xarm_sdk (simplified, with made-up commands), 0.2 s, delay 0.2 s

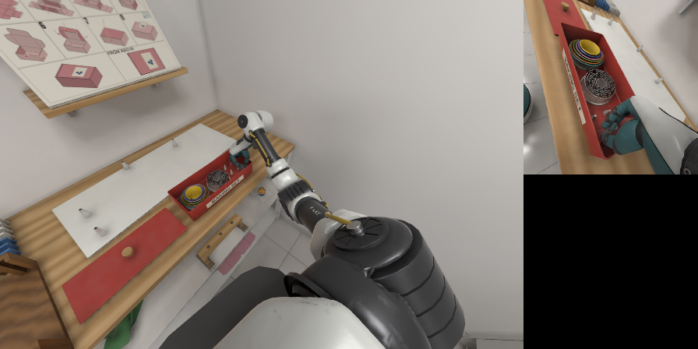R 543 -336 53, -10 -6 -99, 62 78 -11, 7, tips 15 34 125, 24 55 126, 7 58 125, -10 42 59, -21 41 53. Base. Camera 68 -55 608, 51 -43 -75, -63 -78 2
arm.set_servo_cartesian([543.4, -336.4, 53.0, -173.6, -2.2, 141.1])
arm.set_gripper_position(63)
arm.move_thumb(14.7, 34.3, 124.7)
arm.move_index(24.1, 54.7, 125.8)
arm.move_middle(6.7, 58.2, 125.2)
arm.move_ring(-9.8, 41.8, 58.7)
arm.move_little(-21.5, 41.1, 53.3)
base.move(0.0, 0.0, 0.0)

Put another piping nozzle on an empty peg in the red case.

arm.set_servo_cartesian([542.9, -336.1, 64.9, -173.6, -2.2, 141.1])
arm.set_gripper_position(101)
arm.move_thumb(14.5, 33.3, 124.5)
arm.move_index(24.1, 60.5, 125.7)
arm.move_middle(6.7, 59.6, 125.0)
arm.move_ring(-9.8, 41.8, 61.2)
arm.move_little(-21.5, 40.6, 56.3)
